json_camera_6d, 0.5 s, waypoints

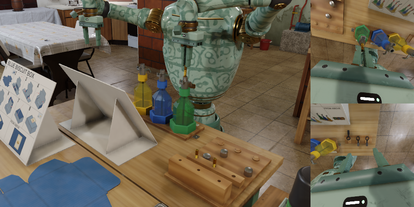R -297 -290 1314, -1 91 41, -85 -22 47, 62. L 116 -152 1045, -1 91 41, -72 -29 63, 9. Base. Camera 590, 1 -91 -42
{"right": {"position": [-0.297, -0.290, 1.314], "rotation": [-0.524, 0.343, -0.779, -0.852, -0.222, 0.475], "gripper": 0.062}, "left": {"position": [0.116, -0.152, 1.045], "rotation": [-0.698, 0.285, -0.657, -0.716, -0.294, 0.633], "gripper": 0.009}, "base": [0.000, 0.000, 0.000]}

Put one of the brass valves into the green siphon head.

{"right": {"position": [-0.297, -0.290, 1.314], "rotation": [-0.524, 0.344, -0.779, -0.852, -0.222, 0.475], "gripper": 0.062}, "left": {"position": [0.116, -0.142, 1.050], "rotation": [-0.693, 0.288, -0.661, -0.721, -0.295, 0.627], "gripper": 0.000}, "base": [0.000, 0.000, 0.001]}
